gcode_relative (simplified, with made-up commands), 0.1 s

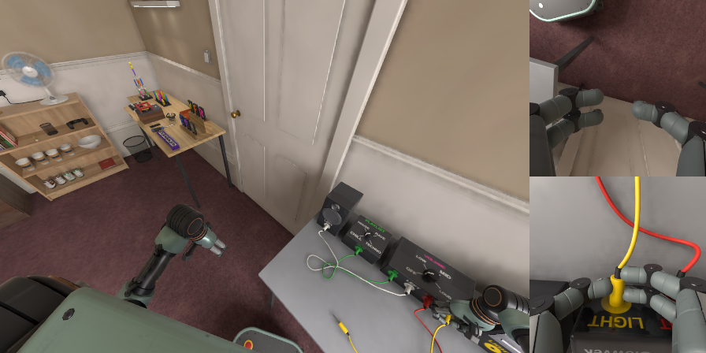R 378 -555 33, -3 1 -100, 41 91 0, 6, tips 0 -13 128, 12 10 131, -12 11 131. L 357 279 177, 16 -4 -99, 26 97 0, 27, tips 0 22 130, 12 -22 131, -12 -22 130. Base. Camera 131 20 815, 69 19 -70, 26 -96 0

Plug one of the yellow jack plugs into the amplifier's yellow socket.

T1 G91 G1 X0.7 Y-0.6 Z0.2 A0.0 B0.0 C0.0 S0.0
T1 M100 (thumb) 0.0 -9.0 5.2
T1 M100 (index) 0.0 9.0 4.0
T1 M100 (middle) 0.0 9.0 4.0
T2 G91 G1 X0.0 Y0.0 Z0.0 A0.0 B0.0 C0.0 S26.6
M100 (base) -0.2 0.3 0.0
